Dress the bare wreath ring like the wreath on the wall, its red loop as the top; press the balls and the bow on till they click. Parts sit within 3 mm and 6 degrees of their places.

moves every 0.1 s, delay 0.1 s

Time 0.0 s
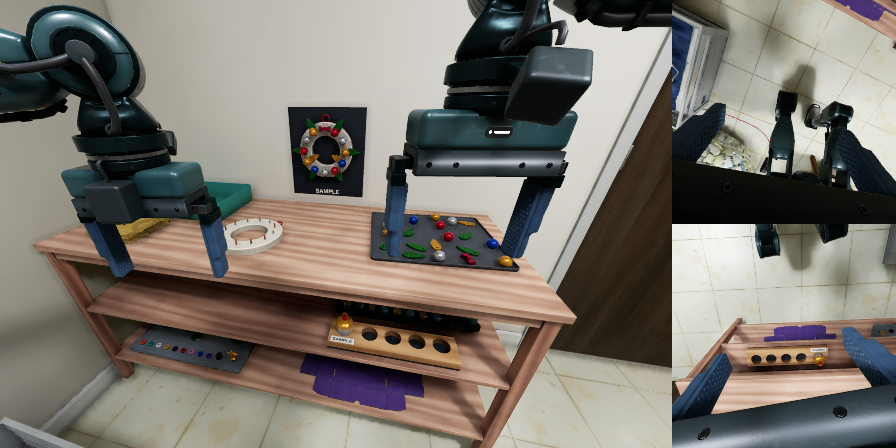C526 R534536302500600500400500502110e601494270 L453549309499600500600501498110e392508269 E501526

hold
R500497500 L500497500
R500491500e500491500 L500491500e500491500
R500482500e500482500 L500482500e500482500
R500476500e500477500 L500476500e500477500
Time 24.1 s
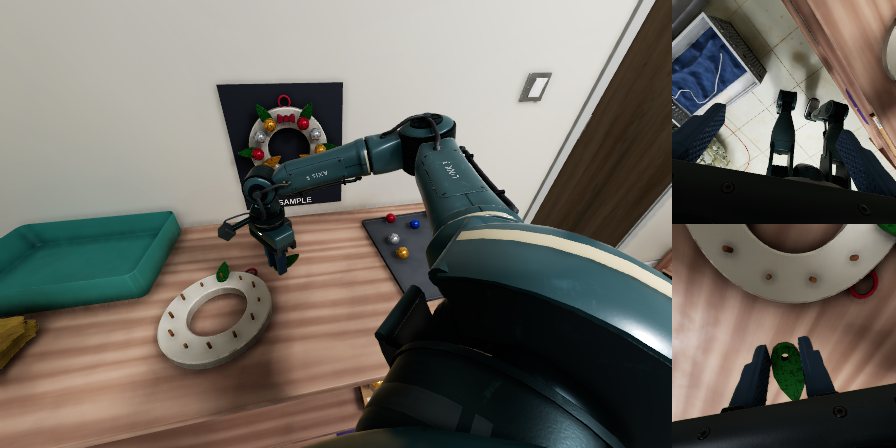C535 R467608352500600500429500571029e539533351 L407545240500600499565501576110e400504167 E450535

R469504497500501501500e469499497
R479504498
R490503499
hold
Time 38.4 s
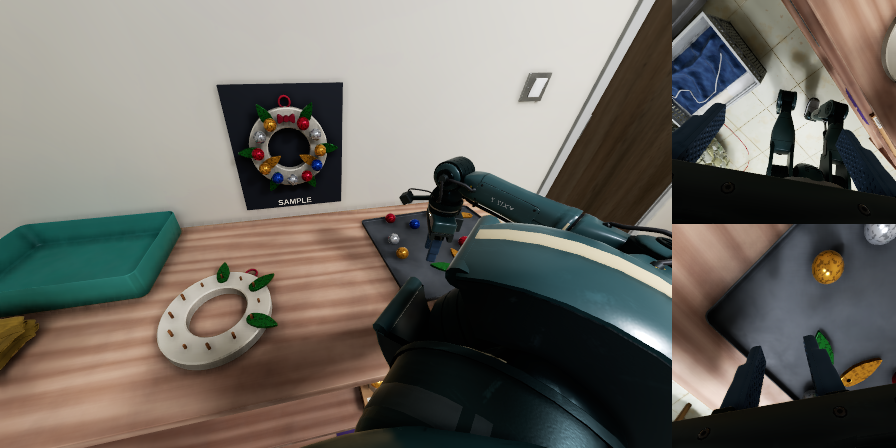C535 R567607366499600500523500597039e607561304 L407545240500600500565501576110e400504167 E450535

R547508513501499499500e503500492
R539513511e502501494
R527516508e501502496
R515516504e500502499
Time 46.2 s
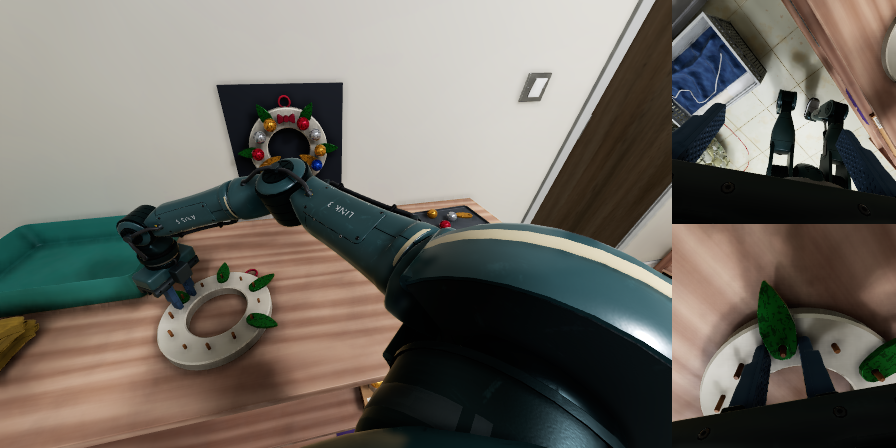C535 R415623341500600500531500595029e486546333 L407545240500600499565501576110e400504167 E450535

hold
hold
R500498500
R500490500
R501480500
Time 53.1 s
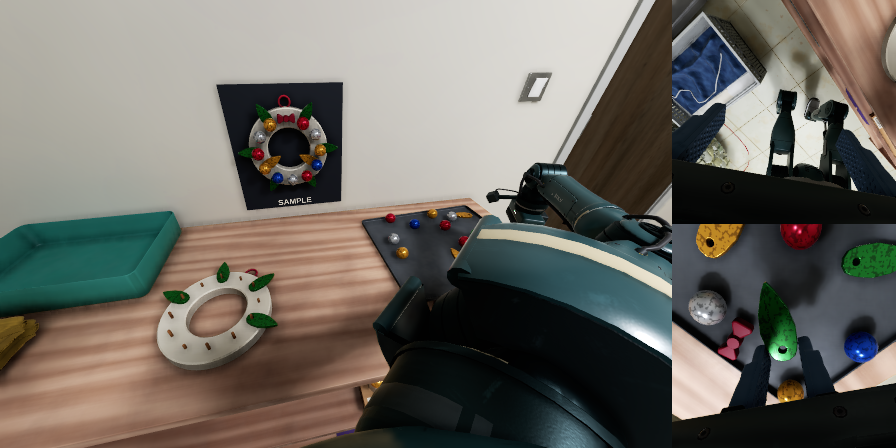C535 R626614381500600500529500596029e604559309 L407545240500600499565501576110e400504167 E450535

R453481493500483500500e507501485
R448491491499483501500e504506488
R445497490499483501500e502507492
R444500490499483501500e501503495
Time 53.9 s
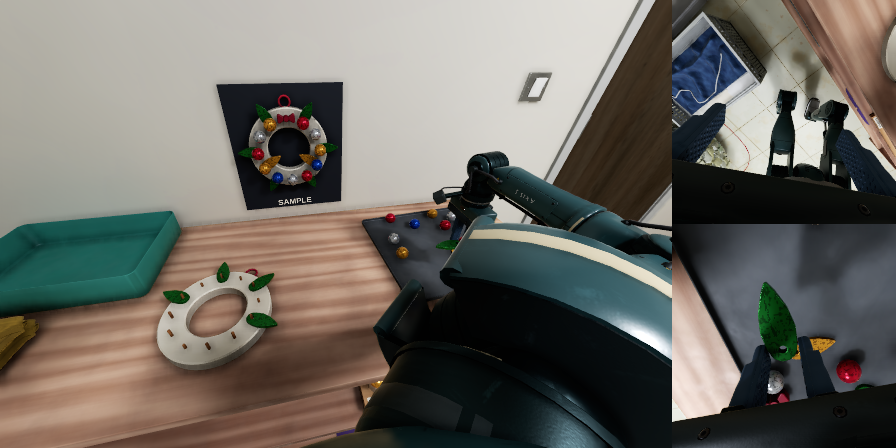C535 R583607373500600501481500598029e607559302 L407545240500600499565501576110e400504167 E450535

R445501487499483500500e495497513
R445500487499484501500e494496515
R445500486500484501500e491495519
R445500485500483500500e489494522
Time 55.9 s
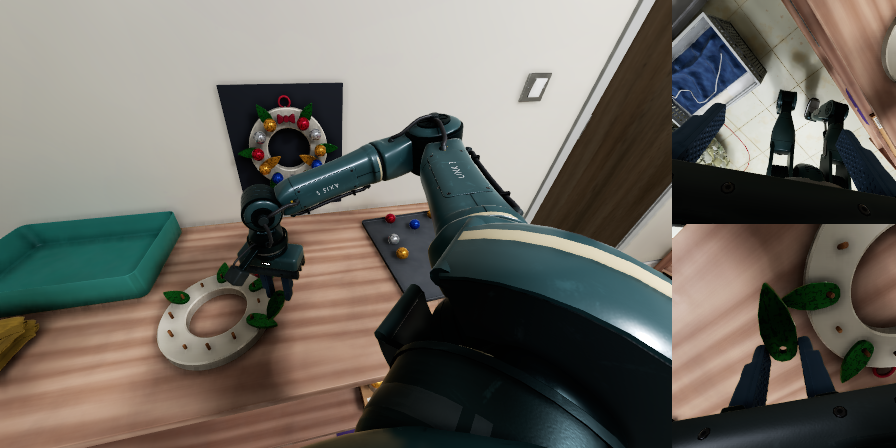C535 R472608331500600500401500515029e544533350 L407545240500600499565501576110e400504167 E450535

R451500472500484501500
R452500472500484500500
R457501473500484500500
R463502477500486501500
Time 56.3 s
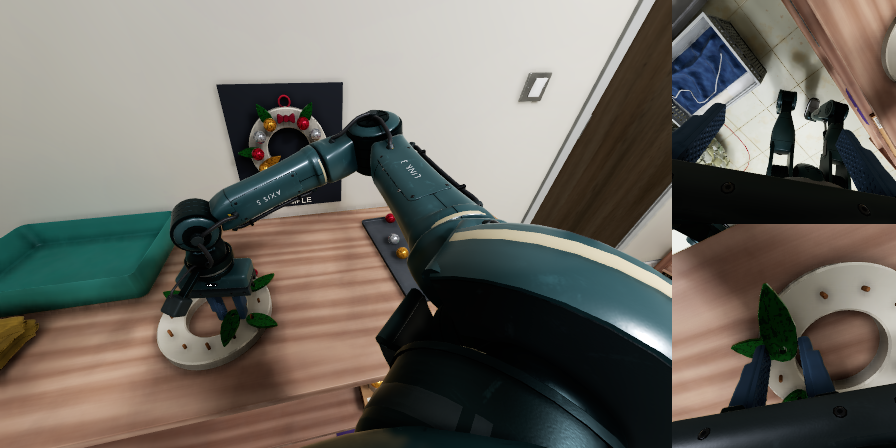C535 R452608319501600500400501491029e520532349 L407545240500600499565501576110e400504167 E450535

R473504483499490501500e471501490
R482505489500493500500
R491504495
R497502499500499500500
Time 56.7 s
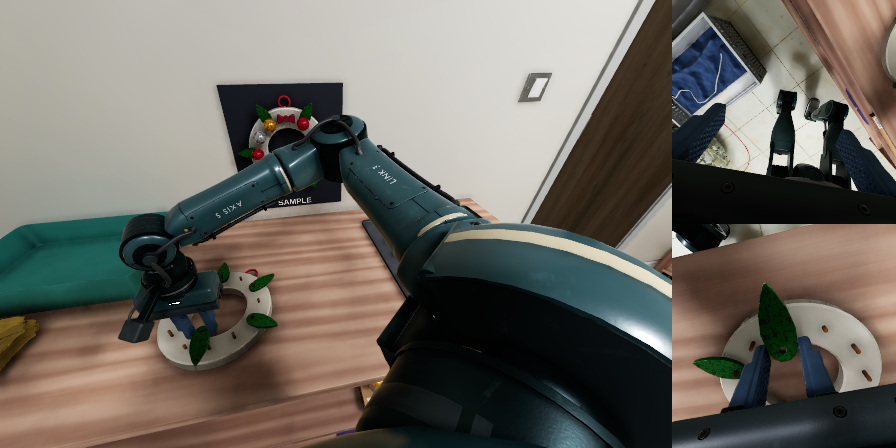C535 R442610312501600500403501477029e506533344 L407545240500600499565501576110e400504167 E450535

hold
hold
hold
hold
R501508501500501500500
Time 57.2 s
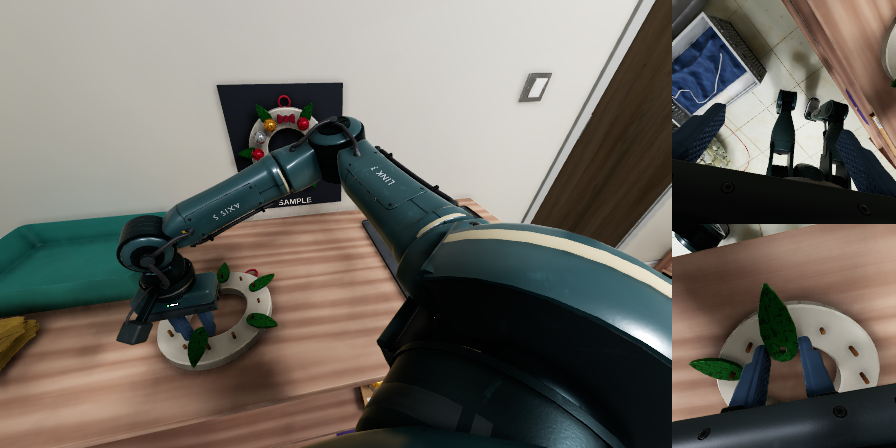C535 R441610313500600500403500477029e505533344 L407545240500600499565501576110e400504167 E450535

R500516501500502500500
R500518500
R500514500
R500510500
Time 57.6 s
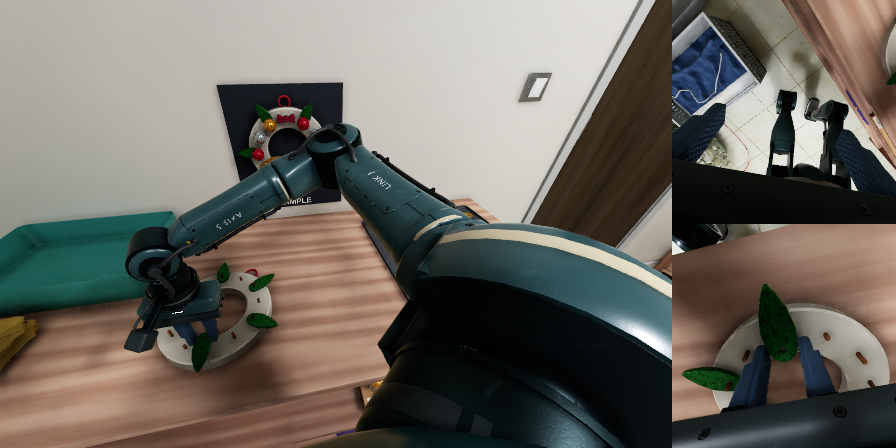C535 R441615313500600500402500479029e505536344 L407545240500600499565501576110e400504167 E450535

R500509500
R500510500
R500511500
R500510500
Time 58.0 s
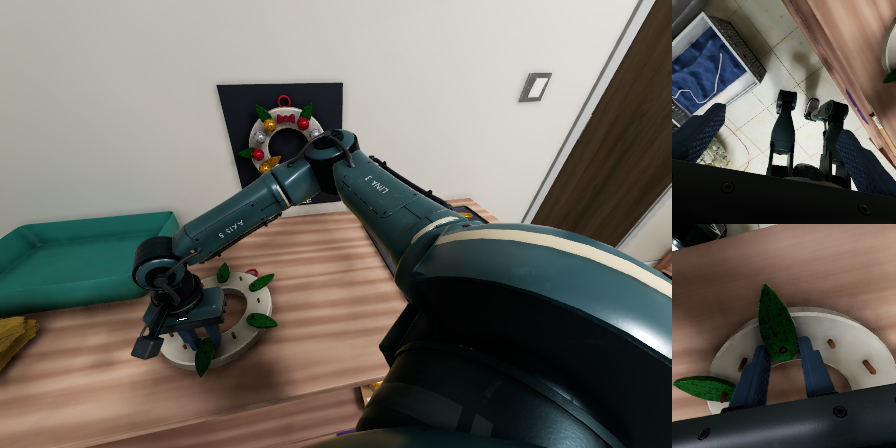C535 R441620313500600500402500479029e504538344 L407545240500600499565501576110e400504167 E450535

R500509500
hold
hold
hold
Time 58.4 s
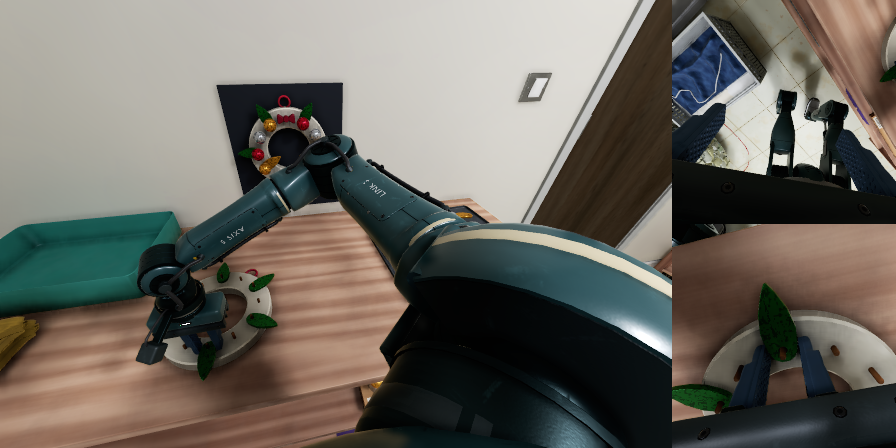C535 R441623313500600500402500479029e503540344 L407545240500600499565501576110e400504167 E450535

R500500500500500500510
R500500500500500500506
hold
hold
R500492500
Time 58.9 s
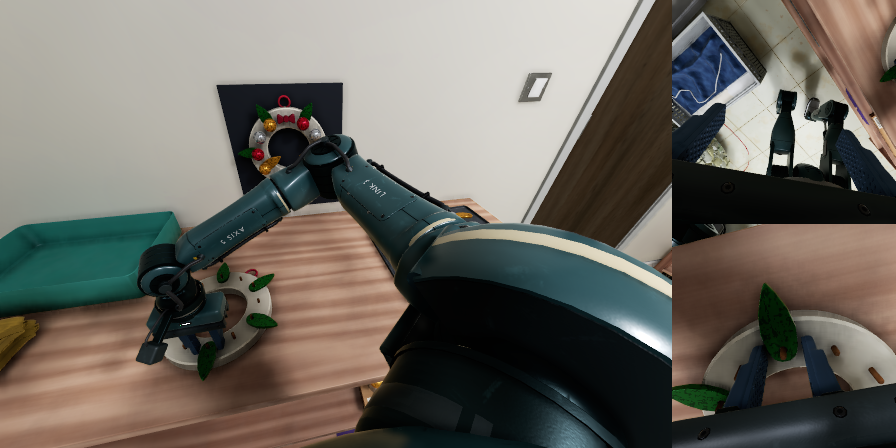C535 R441623313500600500402500479035e503540344 L407545240500600499565501576110e400504167 E450535

R500478500
R501472501500502501500
R504476502500507500500
R510483505500512500504
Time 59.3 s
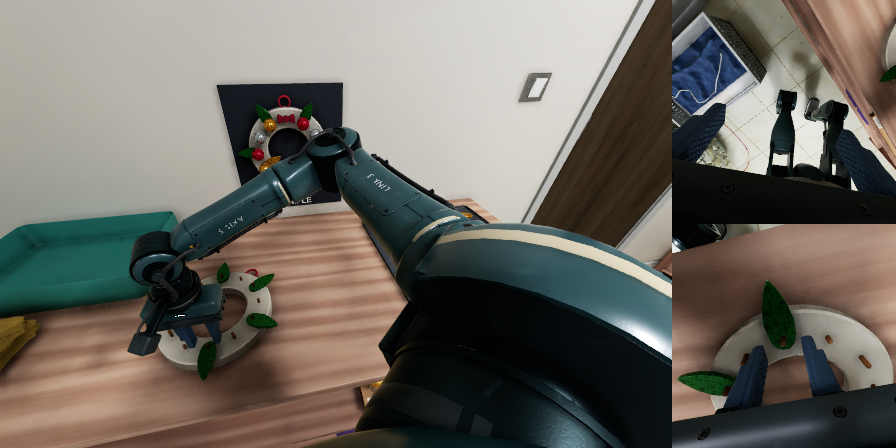C535 R441615313500600500402500480035e505537344 L407545240500600500565501576110e400504167 E450535

R517486511500517500500
R525489515500519500500e527491508
R531491518500519500500e532491508
R534495519500519500500
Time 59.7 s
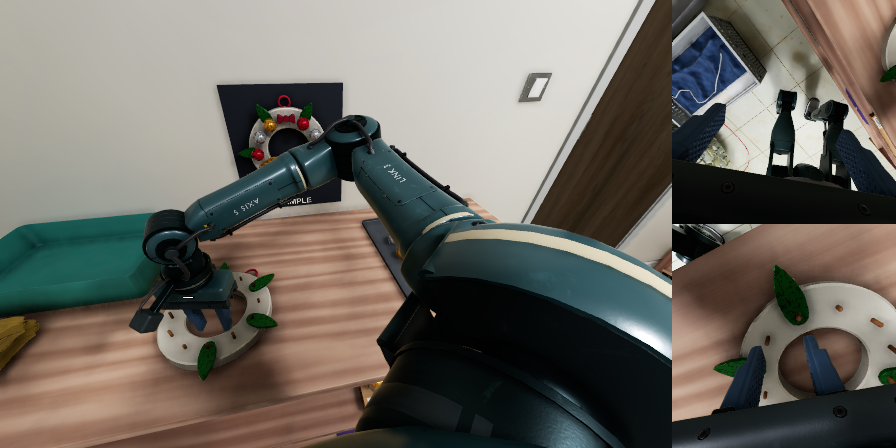C535 R448609317500600500400500502039e513533347 L407545240500600499565501576110e400504167 E450535

R534498520500519500500
R534500520500520499500
R535500520500520499500
R535500519500519500500
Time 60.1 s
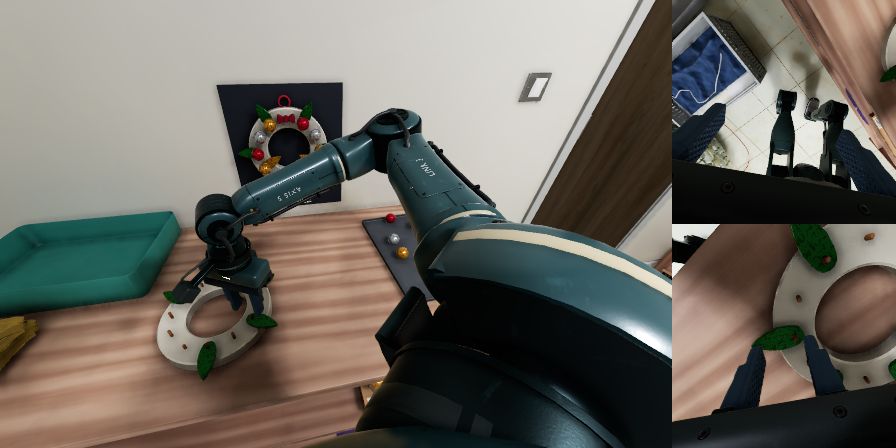C535 R460608324499600500404499526039e530532350 L407545240500600500565501576110e400504167 E450535

R535500519500519500500
R535500519500519499500
R535500519500519499500
R535500519500519500500
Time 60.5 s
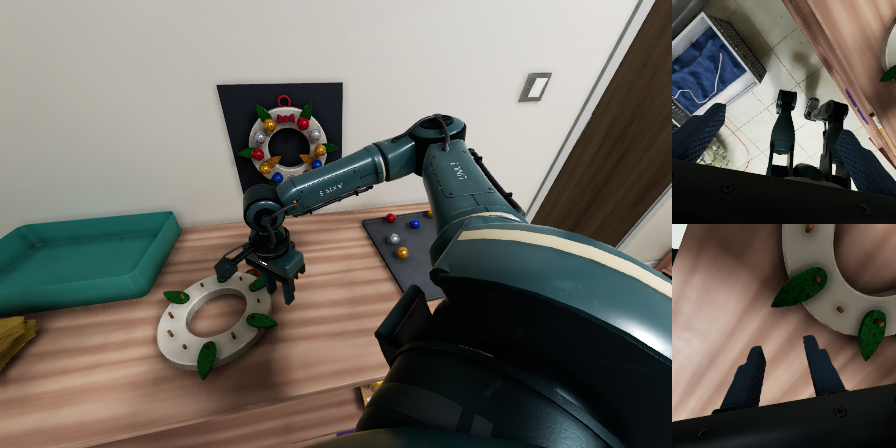C535 R477608333500600500417500556039e548534350 L407545240500600500565501576110e400504167 E450535

R535500518500519500500
R535500518500519500500
R535500517500519500500
R536500517500519499500
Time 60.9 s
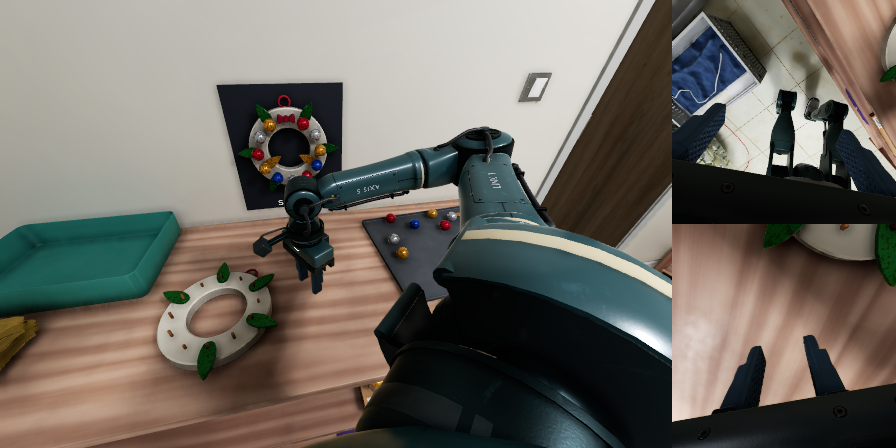C535 R492607341499600500436500577039e565539346 L407545240500600500565501576110e400504167 E450535

R536500517500519499500
R536500517500519500500
R536500516500520500500
R536500516500520500500
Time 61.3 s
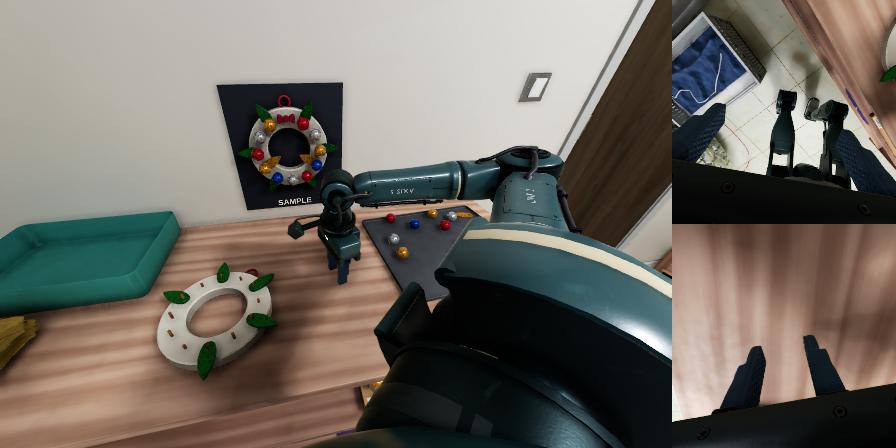C535 R507607348500600500460500591039e581544338 L407545240500600500565501576110e400504167 E450535

R537501515500519499500e525517476
R537500515500519499500
R536500514500519500500
R537500514500519500500
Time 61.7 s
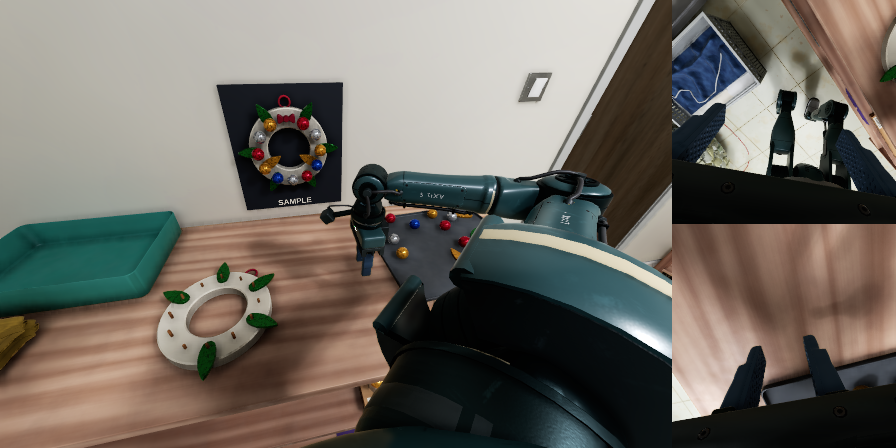C535 R522607354500600500487500599039e592551328 L407545240500600500565501576110e400504167 E450535

R537500514500519499500
R537500514500519499500
R537500513500519500500e512513479
R538500512501520500500
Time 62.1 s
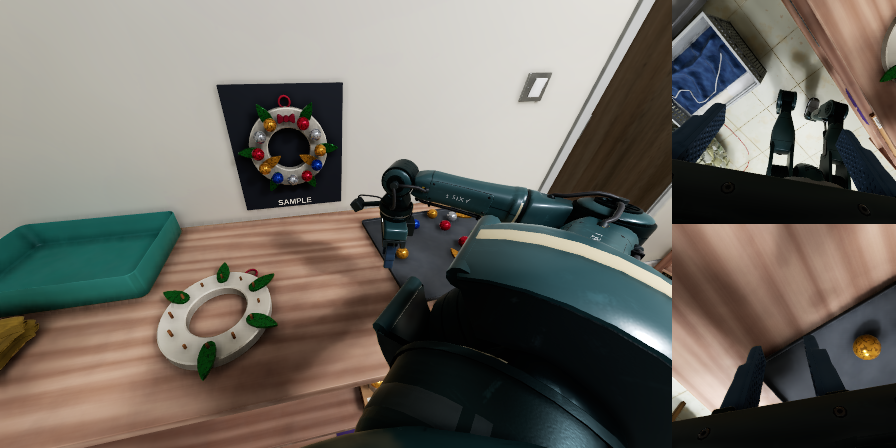C535 R538607360500600500515500599039e600555318 L407545240500600500565501576110e400504167 E450535

R538500512501520500500
R538501512500519499500
R537500512500519499500e506505487
R537500511500519500500e505507487
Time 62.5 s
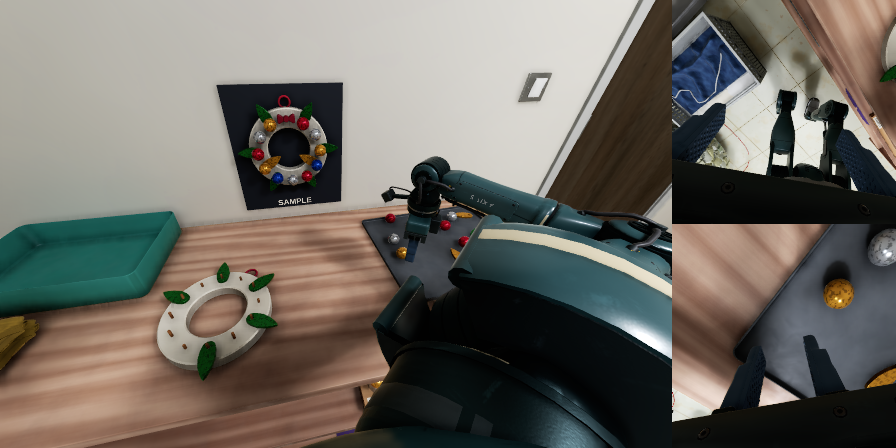C535 R554608365500600500543500590039e604559310 L407545240500600500565501576110e400504167 E450535

R538500511500519500500e504506489
R538500511500519500500e504503490
R538500511500519500500e503502492
R538501510500519500500e502502494
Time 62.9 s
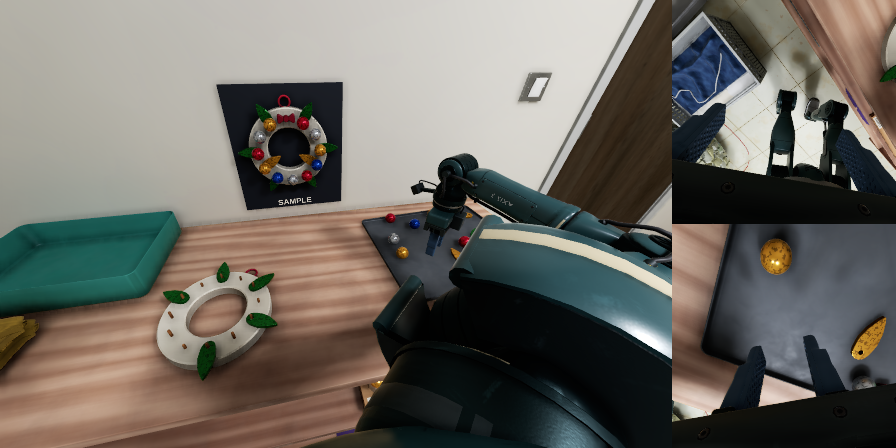C535 R570607370500600500566500575039e606561305 L407545240500600500565501576110e400504167 E450535

R537501510500519499500e501501497
R537503510500520499500e501501497
R537506510500519500500e500501499
R533510509501518500500e500502500
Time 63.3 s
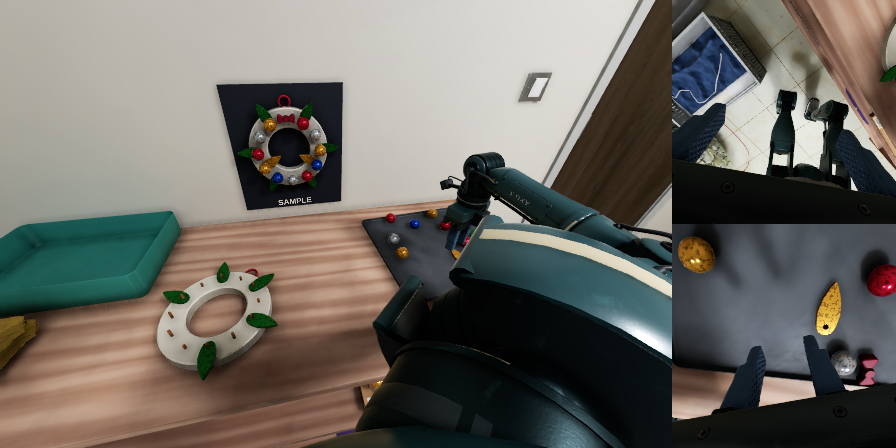C535 R586608374500600500585500553039e607562303 L407545240500600500565501576110e400504167 E450535

R526514507501517499500e500501500
R517515505500514499500e499502501
R508513503500510500500e499502500
R503509501500506500500e499503500
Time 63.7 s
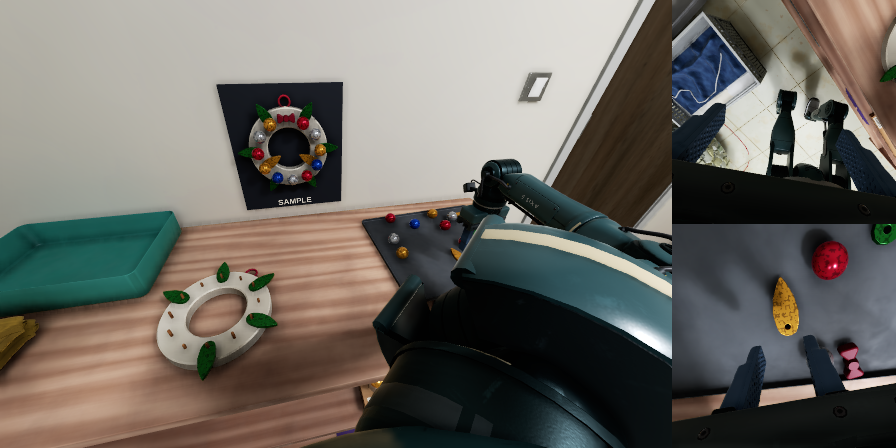C535 R597613377500600500595500531039e606562303 L407545240500600500565501576110e400504167 E450535

hold
R500501500
hold
hold
R499516499
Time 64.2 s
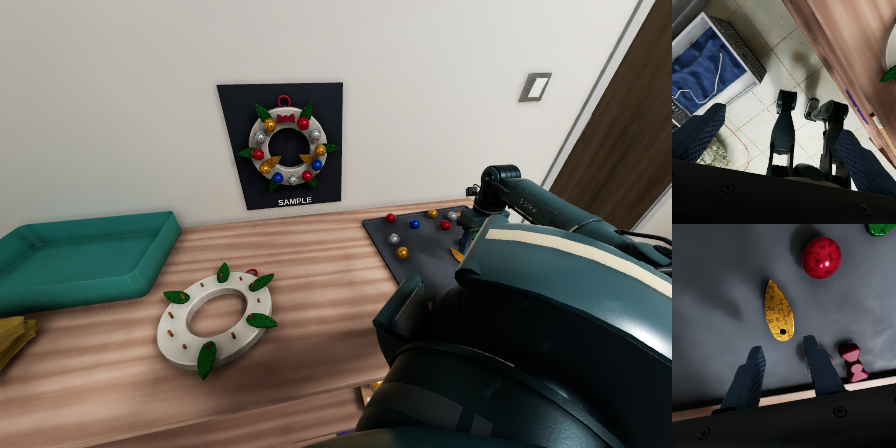C535 R598616377500600500597500526039e606563303 L407545240500600499565501576110e400504167 E450535

R499531499
R500530499e498508499
R500518500
R500509500
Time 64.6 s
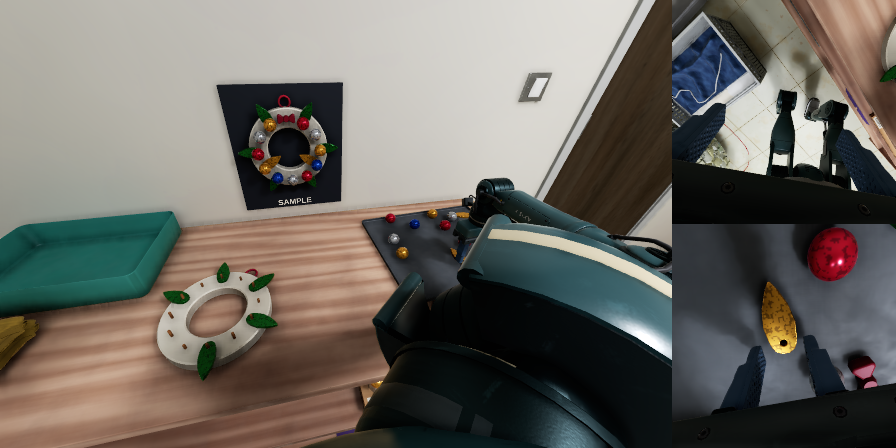C535 R598625377500600500597500526039e606565303 L407545240500600499565501576110e400504167 E450535

R501505500
hold
hold
R500500500500500500487
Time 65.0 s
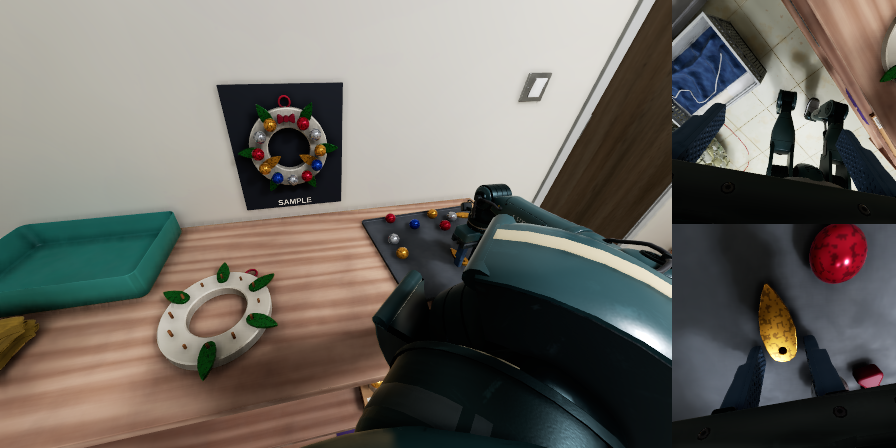C535 R598628377500600500597500526039e605566303 L407545240500600499565501576110e400504167 E450535

hold
hold
hold
hold
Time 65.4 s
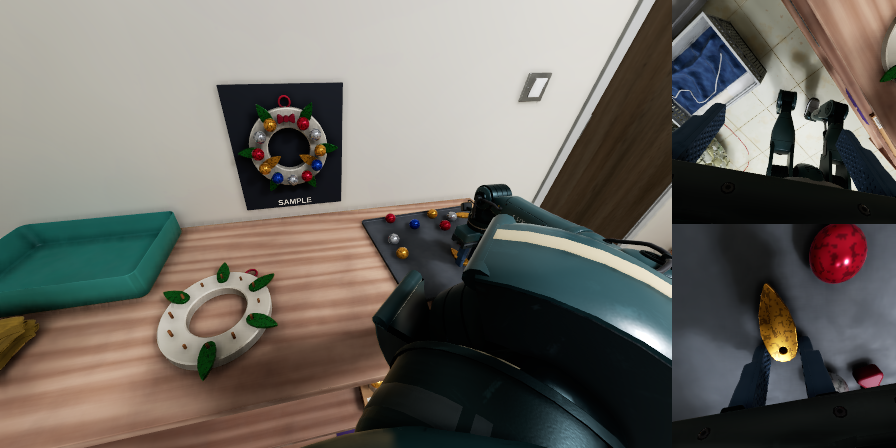C535 R598628377500600500597500526029e605566303 L407545240500600499565501576110e400504167 E450535

hold
R500489500
R499478499
R497469499500499500500e502495498
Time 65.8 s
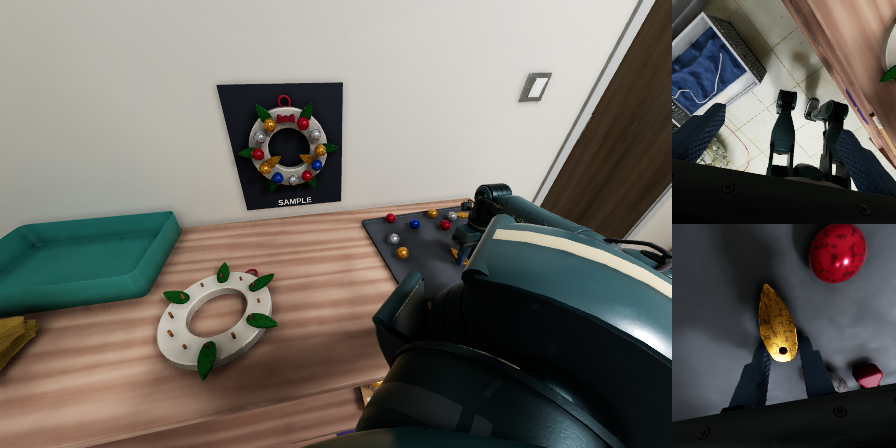C535 R598628377500600500597500526029e606565303 L407545240500600499565501576110e400504167 E450535

R493465498500497500500e502495499
R479467495500496500500e502494500
R463473491500496500500e501496501
R452482488500495500500e499499503
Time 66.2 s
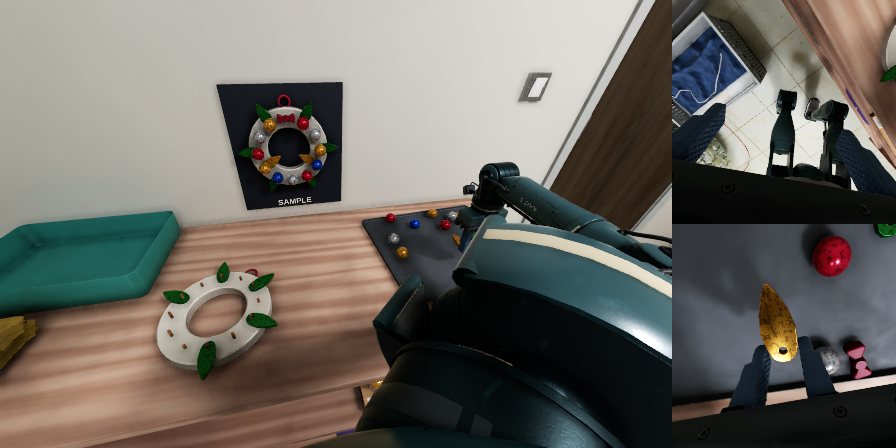C535 R594612376500600500596500529029e607563302 L407545240500600499565501576110e400504167 E450535

R447491486499495500500e497501506
R444497485499495500500e496500509
R444500485500495500500e495499512
R444500484500495501500e494498514
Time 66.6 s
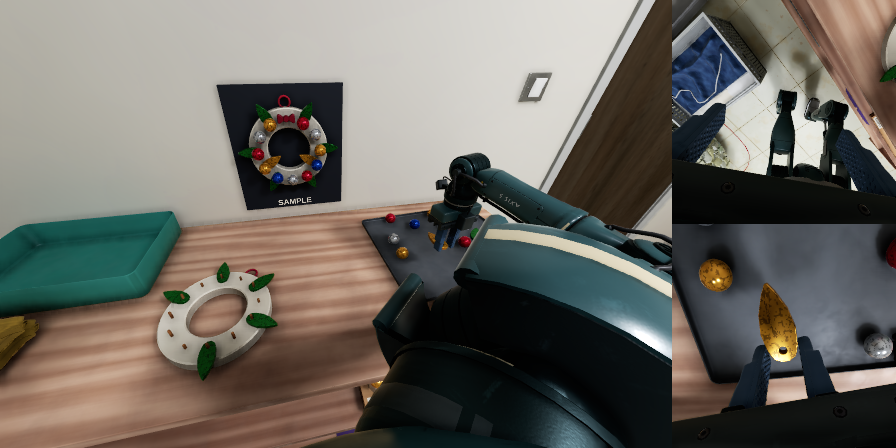C535 R572607370501600500593499536029e606563305 L407545240500600499565501576110e400504167 E450535

R444500484499495501500e492495519
R444500483499495501500e489493523
R445500482500495500500e488489525
R445500481500495500500e485487528
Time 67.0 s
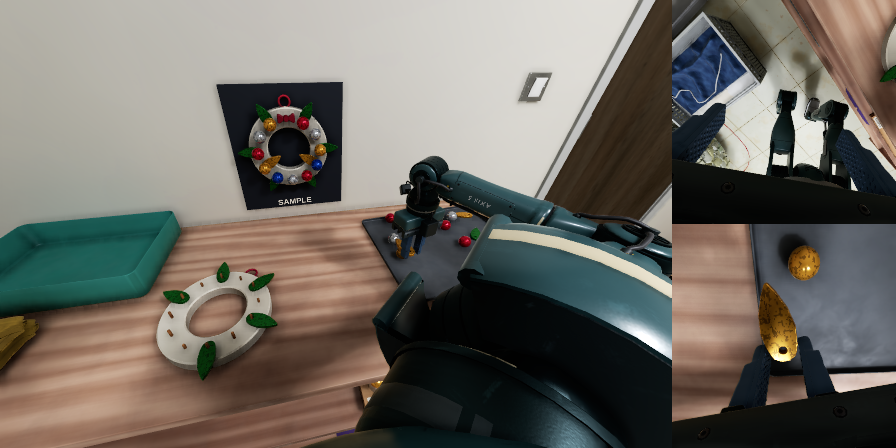C535 R549607364500600500590500543029e602560312 L407545240500600499565501576110e400504167 E450535

R446500481500495501500
R446500480500495501500
R446500479500496500500
R446500478500496500500
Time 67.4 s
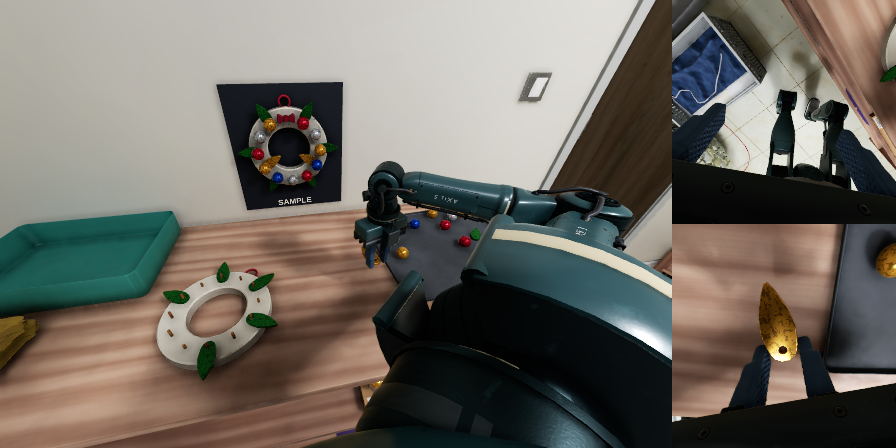C535 R526607355500600501587499549029e594553325 L407545240500600499565501576110e400504167 E450535

R447500477500495501500
R447500475499495501500
R447500474500495501500
R447500474500495501500
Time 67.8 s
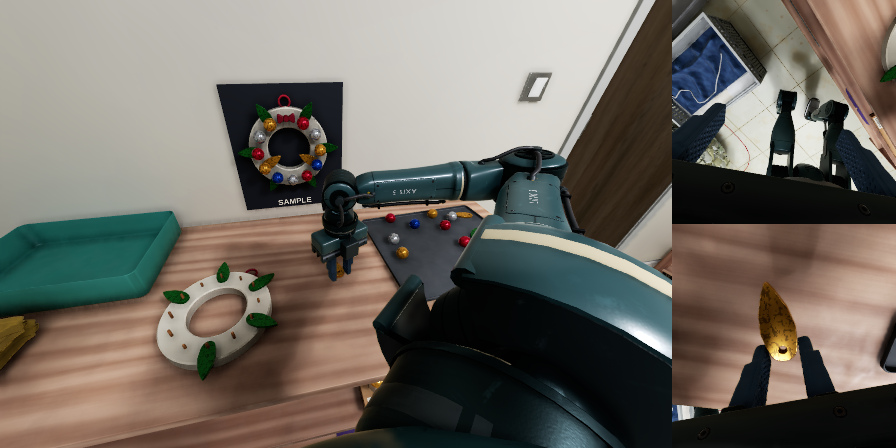C535 R504607345501600500584499555029e577542340 L407545240500600499565501576110e400504167 E450535

R448500474500495501500
R448499473500495501500e438482515
R449499472500495501500e439485510
R449500471500495500500e438488505
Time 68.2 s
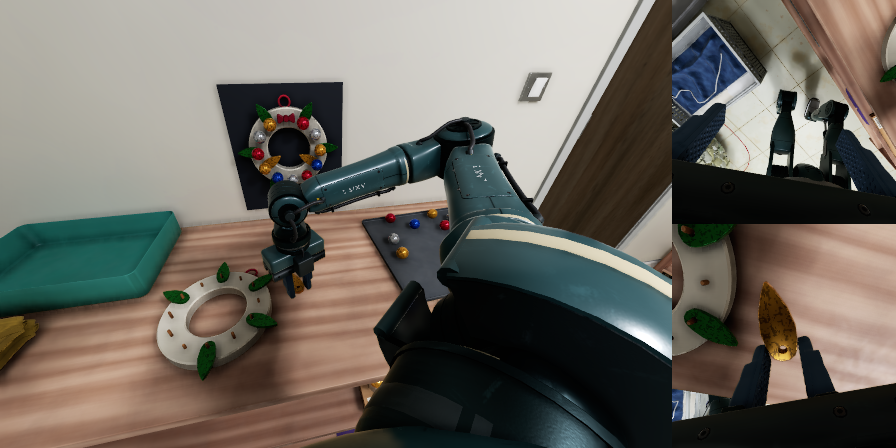C535 R482608334500600500579499561029e552534349 L407545240500600499565501576110e400504167 E450535

R450501471499495500500e439492500
R455501474500495501500
R462502477500496501500
R472504483500497501500
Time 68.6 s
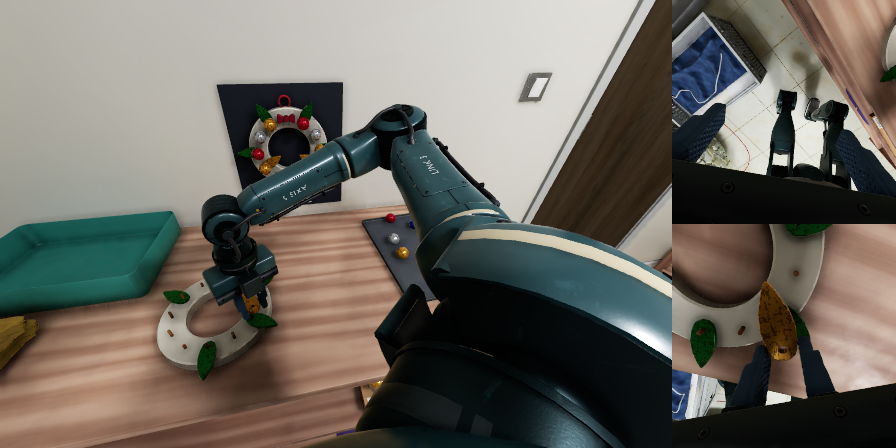C535 R462608322501600500575499566029e527530350 L407545240500600499565501576110e400504167 E450535

R481505489
R490503495500499500500
R497501498
hold
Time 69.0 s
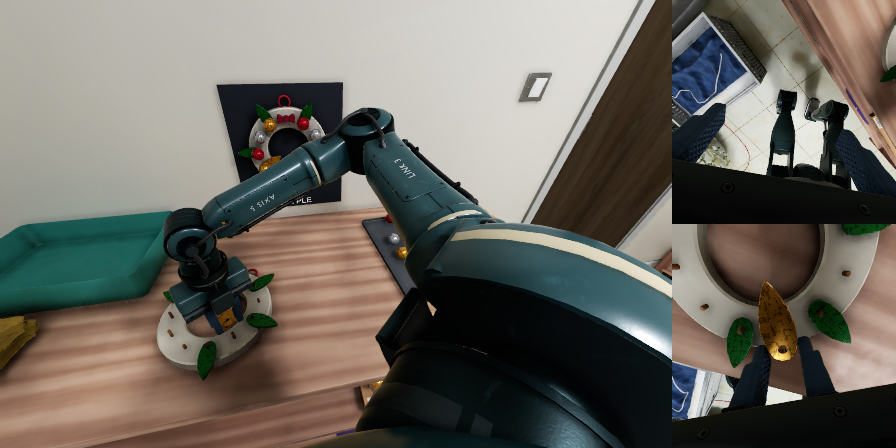C535 R453610317500600500573500568029e516531348 L407545240500600499565501576110e400504167 E450535

hold
R500500501
hold
R500504500
R501513498500501500500
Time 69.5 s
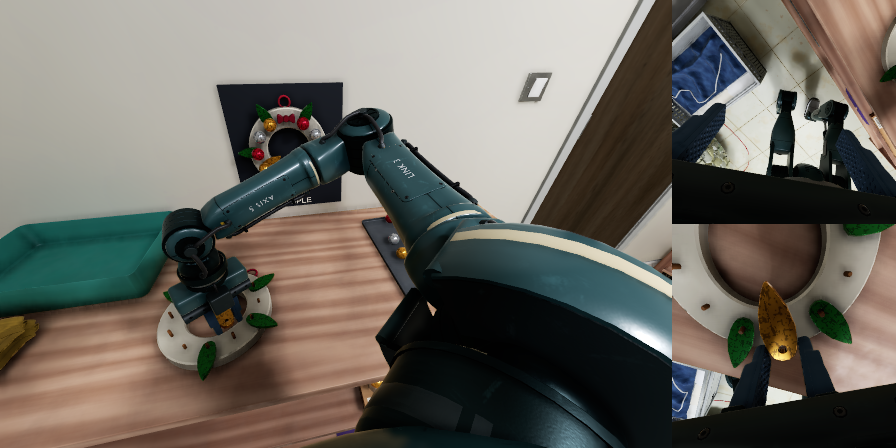C535 R453610317500600500573500569029e516531348 L407545240500600499565501576110e400504167 E450535

R501518498500502500500
R501516499
R501512500
R500509500
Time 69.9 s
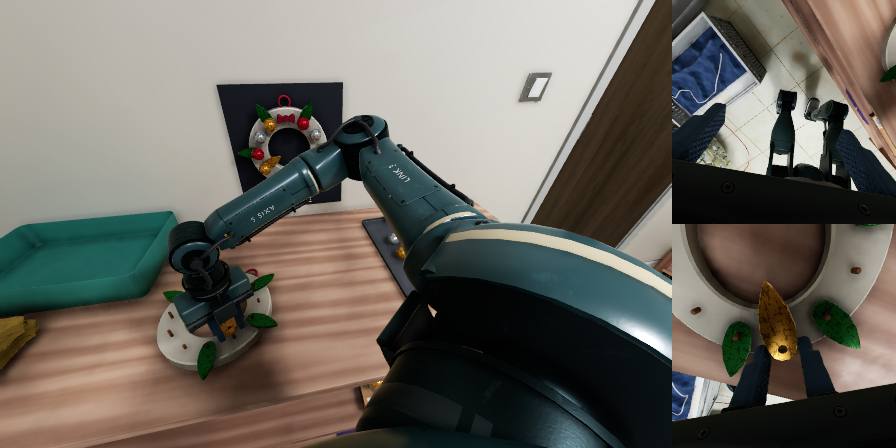C535 R453615316500600500574500567029e515534348 L407545240500600499565501576110e400504167 E450535

R500509500
R500510500
R500511500
R500510500
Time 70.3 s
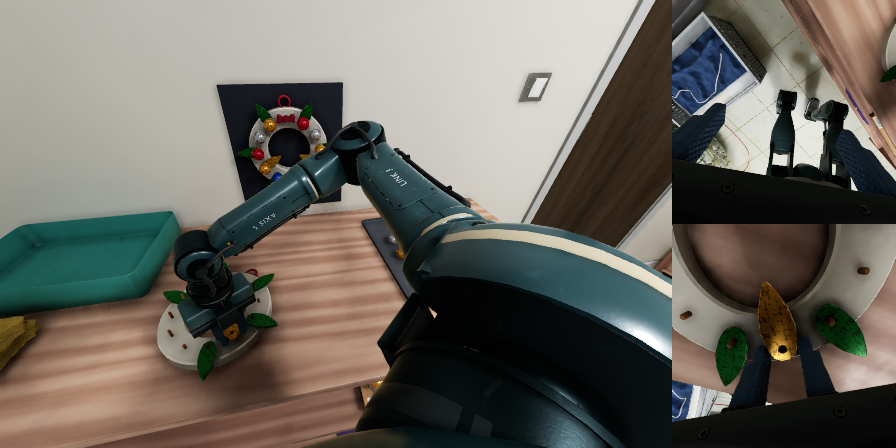C535 R453620316500600500574500567029e514536348 L407545240500600499565501576110e400504167 E450535

R500507500e497500499
hold
hold
R500500500500500500506
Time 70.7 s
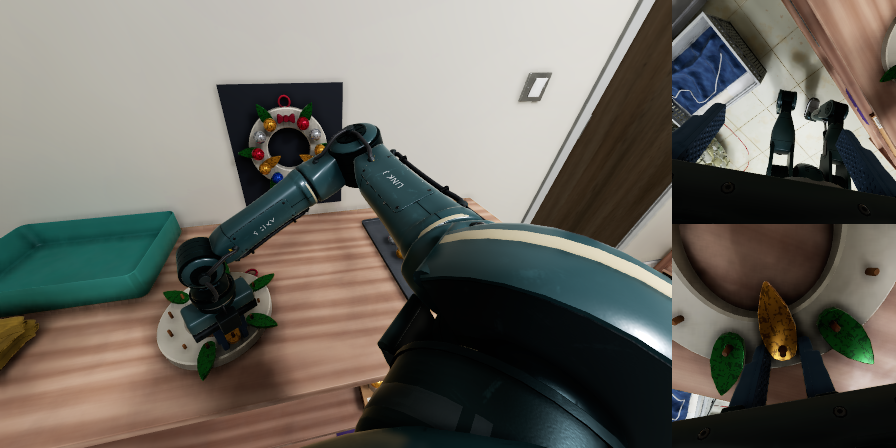C535 R453622316500600500574500567029e513537348 L407545240500600500565501576110e400504167 E450535

hold
hold
hold
R500499500
R500490500
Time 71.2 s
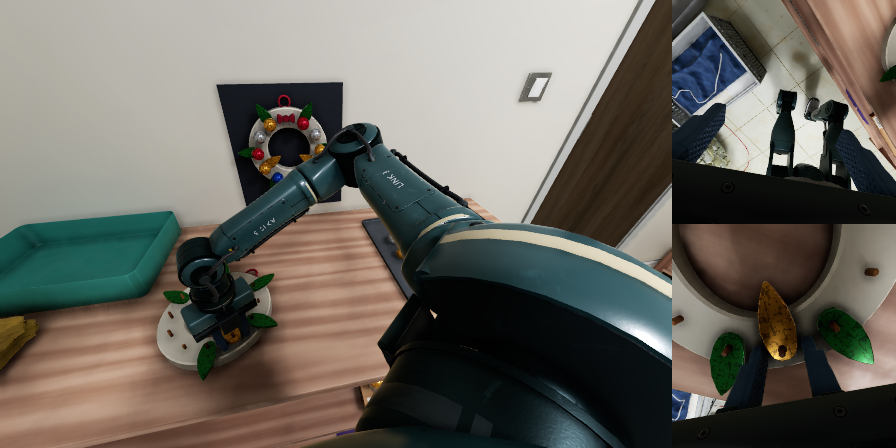C535 R453622316500600500574500567035e513537348 L407545240500600499565501576110e400504167 E450535

R501480501
R507472504
R515470510500501500493
R528476518500502500500
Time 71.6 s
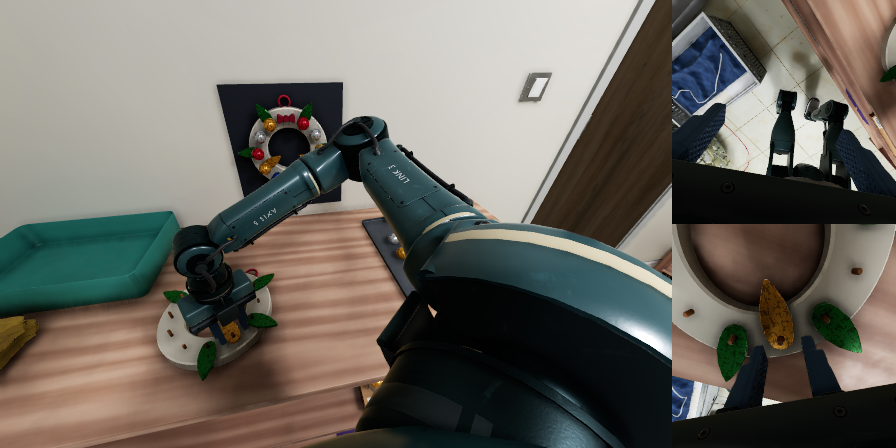C535 R454615317500600500574500567035e516533348 L407545240500600500565501576110e400504167 E450535

R540484525500502500500
R547492528500502500500
R549497529500503500500e561505500
R549500529500503499500e559506495
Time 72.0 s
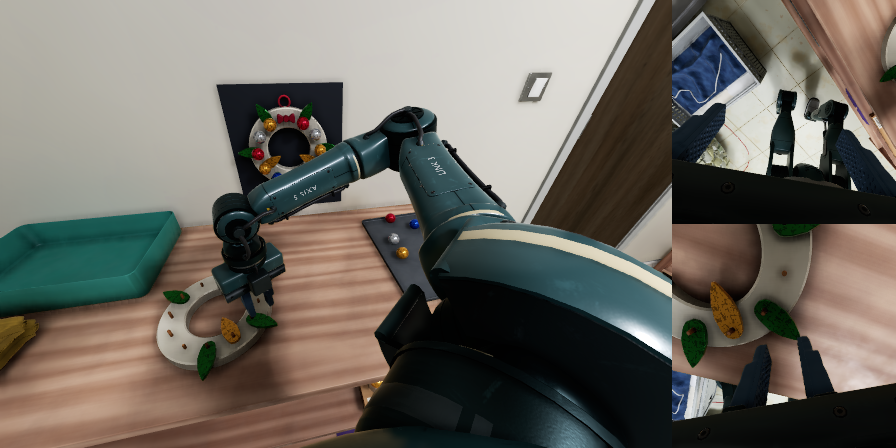C535 R469607326499600500576500565028e537531350 L407545240500600500565501576110e400504167 E450535

R549500528500502499500
R549500527500502499500
R551500527500502499500
R551500526500502500500
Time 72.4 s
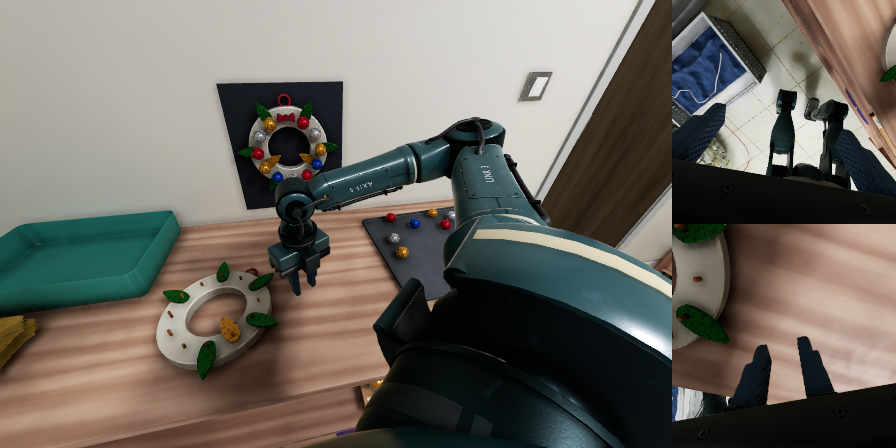C535 R490607338500600500578500563028e562536347 L407545240500600500565500576110e400504167 E450535

R551500525500503500500
R552500523
R552500522500502499500
R553500520500503499500
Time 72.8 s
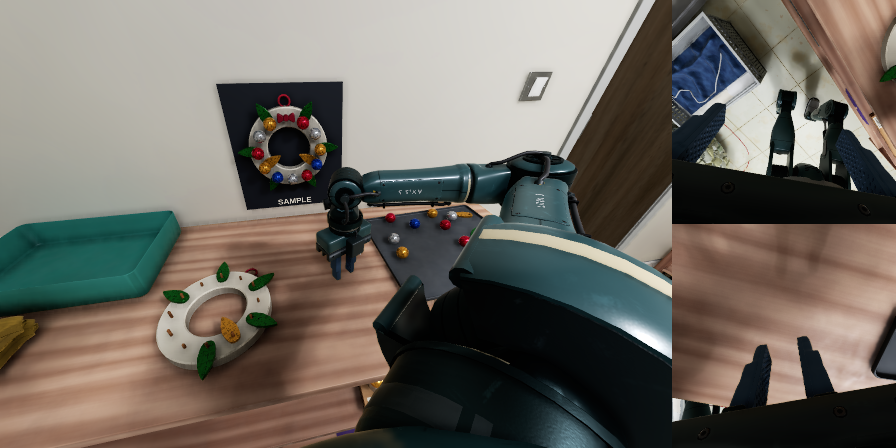C535 R511607349499600500580501560028e585546335 L407545240500600500565500576110e400504167 E450535

R553501519e531522464
R554501518500502500500e526520464
R554500516500502500500e522518465
R555500514500503499500e518515467
